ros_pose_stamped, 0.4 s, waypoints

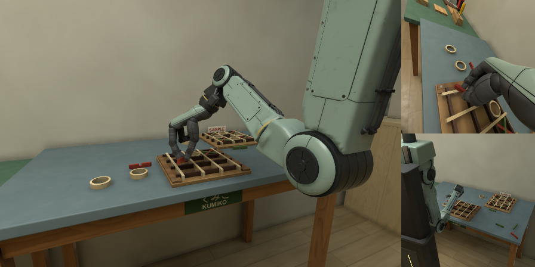R 500 59 72, -4 7 -100, 77 63 1, 4, tips 20 43 149, 31 67 150, 9 65 150, -13 50 71. Base. Camera -47 322 278, 84 -50 -22, -51 -86 0
pose: {position: {x: 0.5004, y: 0.0592, z: 0.0725}, orientation: {x: -0.428, y: -0.903, z: -0.021, w: 0.033}}
gripper: {position: 0.0038}
thumb: {thumb_x: 0.0199, thumb_y: 0.0432, thumb_z: 0.1487}
index: {index_x: 0.0306, index_y: 0.0668, index_z: 0.1499}
middle: {middle_x: 0.0086, middle_y: 0.0654, middle_z: 0.1504}
ring: {ring_x: -0.0132, ring_y: 0.0496, ring_z: 0.0710}
base: {forward: 0.0000, left: 0.0000, turn_left: 0.000}

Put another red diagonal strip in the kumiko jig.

pose: {position: {x: 0.4915, y: 0.0482, z: 0.0585}, orientation: {x: -0.429, y: -0.902, z: -0.017, w: 0.036}}
gripper: {position: 0.0000}
thumb: {thumb_x: 0.0205, thumb_y: 0.0489, thumb_z: 0.1473}
index: {index_x: 0.0308, index_y: 0.0642, index_z: 0.1499}
middle: {middle_x: 0.0081, middle_y: 0.0628, middle_z: 0.1498}
ring: {ring_x: -0.0132, ring_y: 0.0497, ring_z: 0.0709}
base: {forward: -0.0004, left: 0.0000, turn_left: 0.000}
